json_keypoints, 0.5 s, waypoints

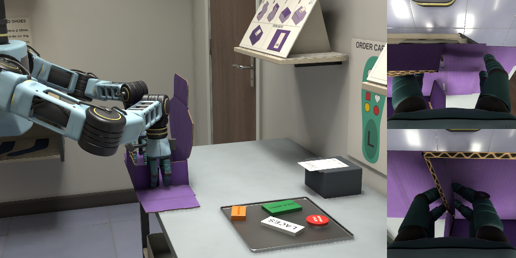R 470 -106 817, 0 0 -100, -1 100 0, 0, tips 19 -8 131, 19 7 130, -19 8 130, -19 -6 130. L 440 121 824, 0 5 -100, 1 100 5, 112, tips 19 66 131, 19 -69 130, -19 -66 131, -19 67 131. Base. Camera 241 -1521 1326, 22 94 -24, 97 -24 -3
{"right": {"points": [469.7, -105.1, 937.4, 470.3, -115.7, 817.5, 470.2, -95.7, 817.4], "thumb": [18.8, -7.5, 130.7], "index": [18.6, 6.6, 130.3], "middle": [-18.6, 8.2, 130.4], "ring": [-18.6, -6.0, 129.9]}, "left": {"points": [439.9, 114.3, 943.6, 441.1, 186.4, 827.2, 439.9, 54.9, 820.3], "thumb": [18.5, 66.3, 131.0], "index": [18.6, -68.5, 130.0], "middle": [-18.6, -65.8, 130.9], "ring": [-18.6, 66.6, 131.1]}, "base": [0.0, 0.0, 0.000]}

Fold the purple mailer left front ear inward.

{"right": {"points": [469.5, -104.9, 927.9, 469.8, -115.1, 808.0, 469.6, -95.1, 807.9], "thumb": [18.8, 5.4, 124.8], "index": [18.6, -10.8, 121.3], "middle": [-18.6, -9.3, 121.4], "ring": [-18.6, 10.8, 121.1]}, "left": {"points": [466.0, 203.8, 943.3, 467.7, 275.9, 826.9, 465.3, 144.4, 820.0], "thumb": [18.5, 65.6, 131.1], "index": [18.6, -66.4, 130.9], "middle": [-18.6, -66.6, 131.2], "ring": [-18.6, 66.6, 131.2]}, "base": [0.0, 0.1, 0.000]}
